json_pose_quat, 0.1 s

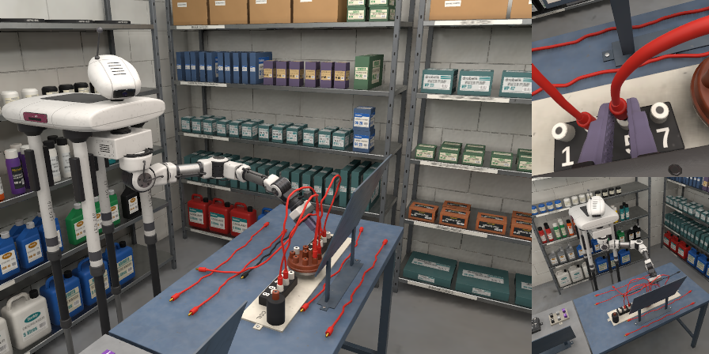R 920 231 103, 73 -1 -69, -1 -100 0, 15. Base. Camera 1472 -1234 835, -45 84 -31, 88 47 -1
{"arm": {"position": [0.920, 0.231, 0.103], "rotation": [0.003, 0.918, -0.004, 0.396], "gripper": 0.015}, "base": [0.000, 0.000, 0.000]}

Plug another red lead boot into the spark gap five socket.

{"arm": {"position": [0.920, 0.231, 0.094], "rotation": [0.004, 0.914, -0.003, 0.405], "gripper": 0.000}}
